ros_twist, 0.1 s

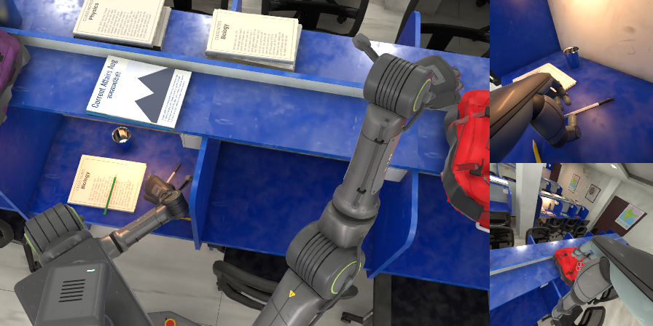R 745 -8 1763, 13 15 -98, 99 -11 11, 114, tips 18 -13 147, 25 124 148, 5 125 149, -15 125 145, -33 123 122. L 428 495 791, 32 20 -93, 42 -90 -5, 12, tips 20 -35 128, 21 -77 129, 7 -52 89, -12 -48 79, -26 -47 71. Camera 166 -240 2563, 28 33 -90, 81 -59 4

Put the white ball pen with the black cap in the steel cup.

right_twist: {linear: {x: 0.000, y: 0.000, z: 0.000}, angular: {x: 0.00, y: 0.00, z: 0.00}}
right_gripper: {position: 0.114}
right_thumb: {thumb_x: 0.000, thumb_y: 0.000, thumb_z: 0.000}
right_index: {index_x: 0.000, index_y: 0.000, index_z: 0.000}
right_middle: {middle_x: 0.000, middle_y: 0.000, middle_z: 0.000}
right_ring: {ring_x: 0.000, ring_y: 0.000, ring_z: 0.000}
right_little: {little_x: 0.000, little_y: 0.000, little_z: 0.000}
left_twist: {linear: {x: -0.052, y: 0.089, z: 0.001}, angular: {x: 0.00, y: 0.00, z: 0.00}}
left_gripper: {position: 0.011}
left_thumb: {thumb_x: 0.000, thumb_y: 0.000, thumb_z: 0.000}
left_index: {index_x: 0.000, index_y: 0.000, index_z: 0.000}
left_middle: {middle_x: 0.000, middle_y: 0.000, middle_z: 0.000}
left_ring: {ring_x: 0.000, ring_y: 0.000, ring_z: 0.000}
left_little: {little_x: 0.000, little_y: 0.000, little_z: 0.000}
